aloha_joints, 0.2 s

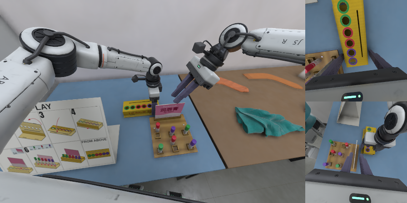R joints 107 34 -106 89 -50 67 -59, 472 -46 179, -13 48 -87, 97 26 0, 27. L joints 99 9 -121 70 110 -66 159, 540 67 22, 1 1 -100, 96 27 1, 102. Torso joints 331. Base. Head 8 48. Camera 148 11 499, 66 9 -74, 14 -99 0
[1.735, 0.165, -2.118, 1.216, 1.913, -1.155, 2.779, 0.79, 1.865, 0.588, -1.847, 1.555, -0.879, 1.167, -1.030, 0.21, 0.331, 0.000, 0.000, 0.000, 0.141, 0.838]

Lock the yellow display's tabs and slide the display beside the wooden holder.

[1.735, 0.166, -2.118, 1.217, 1.912, -1.155, 2.780, 0.79, 1.864, 0.589, -1.846, 1.555, -0.878, 1.166, -1.031, 0.21, 0.331, 0.000, 0.000, 0.000, 0.139, 0.836]
